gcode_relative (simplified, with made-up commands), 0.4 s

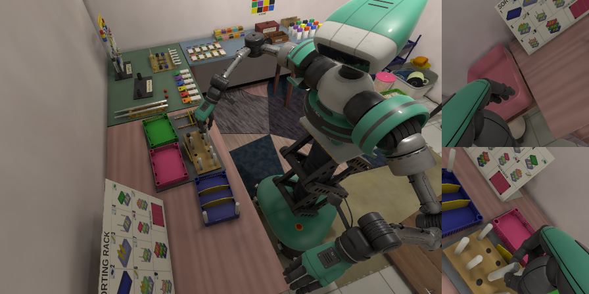R 503 -240 178, 1 0 -100, 93 36 1, 3, tips 15 32 124, 16 58 126, 6 44 66, -9 41 58, -21 40 52. L 426 418 236, 0 -1 -100, -100 1 0, 96, tips 15 12 123, 21 -106 124, 4 -106 125, -13 -107 122, -28 -104 102. Base. Camera 668 486 907, -20 -62 -76, -94 35 -4

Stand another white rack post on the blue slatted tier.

T1 G91 G1 X46.2 Y66.7 Z25.8 A0.3 B0.2 C-4.9 S0.3
T1 M100 (middle) 0.1 1.1 -2.0
T1 M100 (ring) -1.0 0.7 -0.4
T1 M100 (little) -0.5 1.4 -1.8
